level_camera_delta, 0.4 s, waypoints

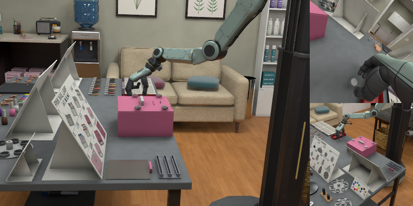R -78 526 1985, 0 100 1, -100 0 -9, 39, tips 20 27 149, 30 85 151, 8 85 150, -13 48 80. Base. Camera 577, 1 27 96, 100 -4 0

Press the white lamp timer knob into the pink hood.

R500504498500501500501t500500500i500500499m500500500r500499500 B500500500
